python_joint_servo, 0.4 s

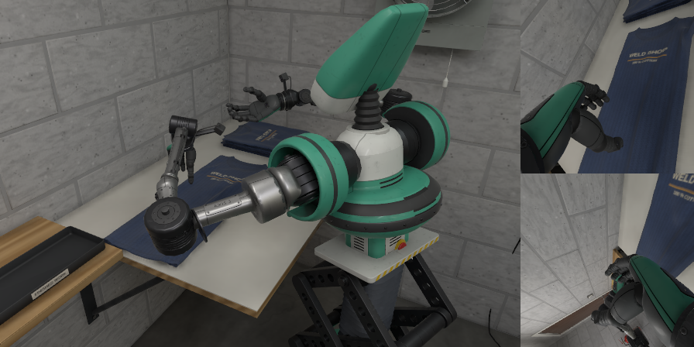R joints 96 49 -82 113 -64 12 -57, 512 69 1164, 0 90 44, 57 36 -74, 69, tips 15 5 124, 21 89 125, 4 89 125, -13 89 122, -27 89 109. L joints 52 73 -30 120 73 -73 19, 498 268 968, 0 -1 -100, -94 35 0, 69, tips 15 -5 125, 21 -89 125, 4 -89 125, -13 -89 121, -27 -91 109. Torso joints 209. Base. Camera -518 781 1563, 70 -54 -47, -61 -79 1
right.servo_j([1.678, 0.851, -1.432, 1.978, -1.116, 0.213, -0.996])
right.gripper.move(0.069)
right.move_thumb(0.015, 0.005, 0.124)
right.move_index(0.021, 0.089, 0.125)
right.move_middle(0.004, 0.089, 0.125)
right.move_ring(-0.013, 0.089, 0.122)
right.move_little(-0.027, 0.089, 0.109)
left.servo_j([0.903, 1.266, -0.526, 2.090, 1.282, -1.268, 0.337])
left.gripper.move(0.069)
left.move_thumb(0.015, -0.005, 0.125)
left.move_index(0.021, -0.089, 0.125)
left.move_middle(0.004, -0.089, 0.125)
left.move_ring(-0.013, -0.089, 0.121)
left.move_little(-0.027, -0.091, 0.109)
torso.move(0.209)
base.move(0.000, 0.000, 0.000)

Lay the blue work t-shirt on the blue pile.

right.servo_j([1.732, 0.651, -1.579, 1.927, -0.734, -0.275, -0.341])
right.move_little(-0.027, 0.091, 0.109)
left.servo_j([0.905, 1.266, -0.524, 2.091, 1.284, -1.269, 0.337])
left.move_middle(0.004, -0.090, 0.125)
torso.move(0.208)
